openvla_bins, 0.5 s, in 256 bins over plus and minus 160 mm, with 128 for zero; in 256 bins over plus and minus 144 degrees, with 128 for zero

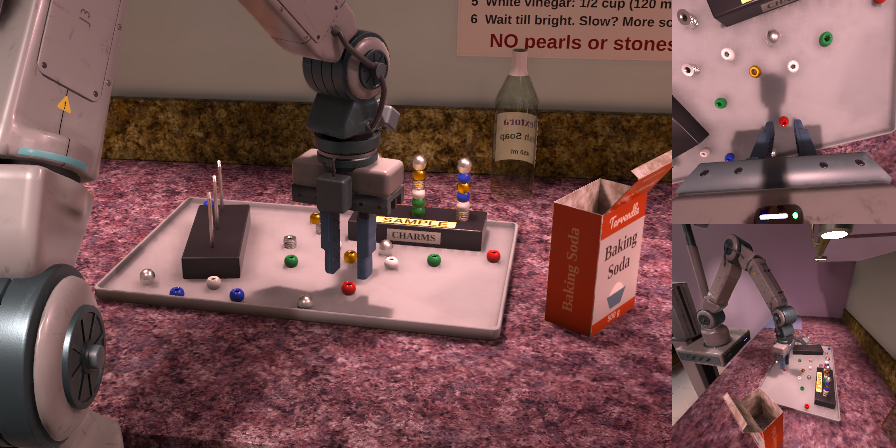R 14 44 1068, 2 92 39, 91 15 -39, 28. Base. Camera 494, -1 -92 -39

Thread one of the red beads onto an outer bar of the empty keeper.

128 143 134 128 128 128 64 128 128 128
